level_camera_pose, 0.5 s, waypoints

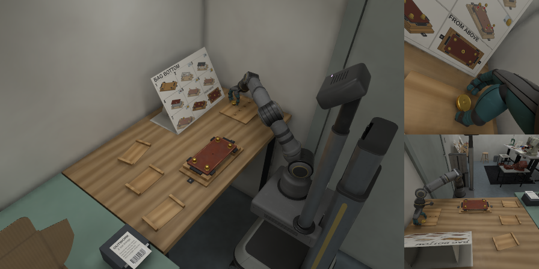R 184 970 1421, 0 100 0, -47 0 89, 44, tips 12 11 104, 20 67 105, 6 68 105. Base. Camera 1006, 1 65 76, 100 -1 0
R546742605500600500453500589044t500500500i500500500m500500500 B500500500

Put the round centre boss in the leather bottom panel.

R546744605500600500453500589035t500506500i500495500m500495500
